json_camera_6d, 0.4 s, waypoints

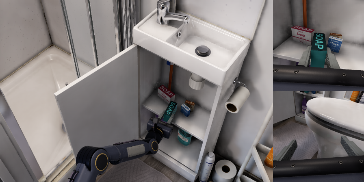R 112 697 1051, 25 -49 83, 96 1 -29, 110. L 148 114 1529, 45 -55 70, 89 33 -30, 34. Camera 1289, -1 -65 -76
{"right": {"position": [0.112, 0.697, 1.051], "rotation": [-0.135, -0.871, -0.473, 0.958, 0.008, -0.288], "gripper": 0.110}, "left": {"position": [0.148, 0.114, 1.529], "rotation": [0.067, -0.763, -0.643, 0.892, 0.335, -0.304], "gripper": 0.034}}

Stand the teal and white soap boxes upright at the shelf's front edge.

{"right": {"position": [0.112, 0.697, 1.051], "rotation": [-0.136, -0.870, -0.474, 0.957, 0.008, -0.289], "gripper": 0.110}, "left": {"position": [0.175, 0.066, 1.567], "rotation": [0.080, -0.754, -0.653, 0.857, 0.386, -0.341], "gripper": 0.024}}
